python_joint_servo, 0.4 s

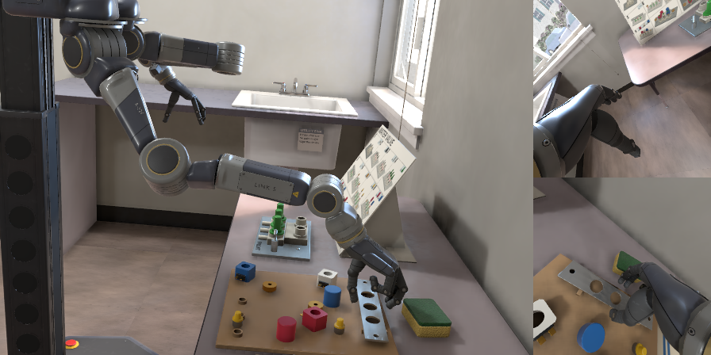R joints 42 53 -47 39 40 -46 -6, 652 -445 41, 0 0 -100, 98 -17 0, 53, tips 15 13 124, 24 81 125, 6 81 126, -10 40 66, -21 39 60. L joints 17 83 99 123 -54 -114 -136, 244 437 206, 0 0 -100, -100 0 0, 96, tips 15 12 123, 21 -106 124, 4 -106 125, -13 -107 122, -28 -104 102. Torso joints 577. Base. Camera 305 -1387 556, 12 95 -28, 99 -10 8
right.servo_j([0.736, 0.925, -0.821, 0.683, 0.697, -0.800, -0.107])
right.gripper.move(0.053)
right.move_thumb(0.015, 0.013, 0.124)
right.move_index(0.024, 0.081, 0.125)
right.move_middle(0.006, 0.081, 0.126)
right.move_ring(-0.010, 0.040, 0.066)
right.move_little(-0.021, 0.039, 0.060)
left.servo_j([0.290, 1.452, 1.729, 2.144, -0.950, -1.991, -2.370])
left.gripper.move(0.096)
left.move_thumb(0.015, 0.012, 0.123)
left.move_index(0.021, -0.106, 0.124)
left.move_middle(0.004, -0.106, 0.125)
left.move_ring(-0.013, -0.107, 0.122)
left.move_little(-0.028, -0.104, 0.102)
torso.move(0.577)
base.move(0.000, 0.000, 0.000)

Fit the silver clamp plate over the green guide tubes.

right.servo_j([0.713, 0.912, -0.812, 0.621, 0.702, -0.745, -0.124])
right.move_middle(0.006, 0.080, 0.125)
left.servo_j([0.289, 1.452, 1.729, 2.144, -0.950, -1.991, -2.369])
